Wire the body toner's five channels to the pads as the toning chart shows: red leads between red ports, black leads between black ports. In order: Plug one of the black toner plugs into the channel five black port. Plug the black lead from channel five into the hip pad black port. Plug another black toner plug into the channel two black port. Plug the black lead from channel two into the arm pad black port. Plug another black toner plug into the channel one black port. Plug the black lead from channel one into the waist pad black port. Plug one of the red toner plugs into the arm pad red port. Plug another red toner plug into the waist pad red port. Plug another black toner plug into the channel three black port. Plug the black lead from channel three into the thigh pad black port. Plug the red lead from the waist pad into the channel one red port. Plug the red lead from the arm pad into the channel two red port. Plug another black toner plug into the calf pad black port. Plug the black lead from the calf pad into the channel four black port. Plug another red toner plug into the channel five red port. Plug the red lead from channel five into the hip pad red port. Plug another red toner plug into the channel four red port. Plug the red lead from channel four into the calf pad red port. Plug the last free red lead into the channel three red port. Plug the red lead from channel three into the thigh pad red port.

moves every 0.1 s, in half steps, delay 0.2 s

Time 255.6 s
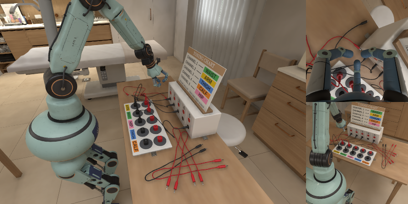C535 R513622480540590519554494416021t500482633i516509633m484510633e441502431

R552546562480528507500
R562558558482532505500
R560560542488528502500
R553554526494522498500
R540542513498516498500
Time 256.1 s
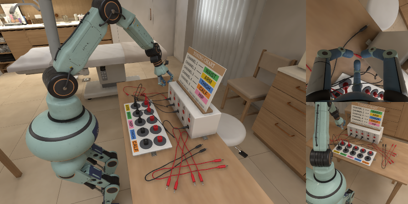C535 R524633492535594497535484408021t500482633i516509633m484510633e454522449

R524526507500508498500
R512510502500502498500
hold
hold
hold
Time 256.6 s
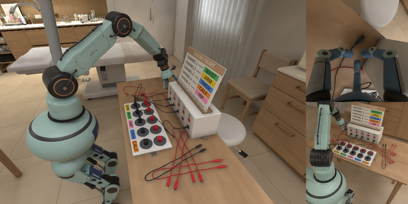C535 R532641495535593491525482405021t500482633i516509633m484510633e458531453

R522516503
R540530505
R540536503
R532532503
R520530503
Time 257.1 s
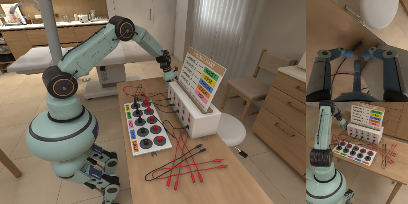C535 R539647496535593491525482405021t500482633i516509633m484510633e462537455

R512530502
R508524500
R504518500
hold
hold
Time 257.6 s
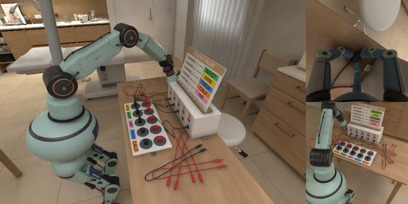C535 R542652496535593492525482405020t500482632i515509631m484510633e465544456

Rm500499500
hold
Ri501501503
Rt500504500i497499502m504497500
hold
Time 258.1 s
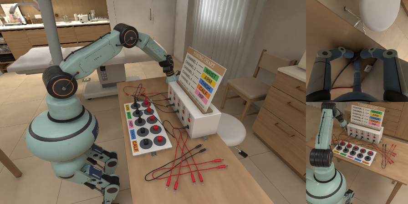C535 R542652496536593492525482405020t500482632i516508631m485510632e465544456

Rt500504500m504497500
R498512498t500504501i497499502m500499500
Rt500504501m499500500
Rt500499500
Rt500501498i499500500m504498498
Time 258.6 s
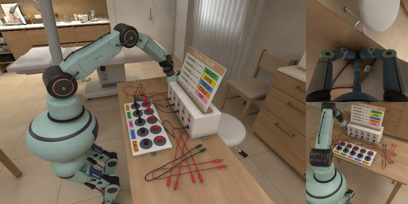C535 R542652496536593492525482405013t500488633i515508631m487508633e465544456

R498512498t500503497i496498499m507496496
R496508498t500505497i495498498m508495495
R492498500m505496496
R488484500
R482466501m505495496
R480456501t500503498i502501502m503496498
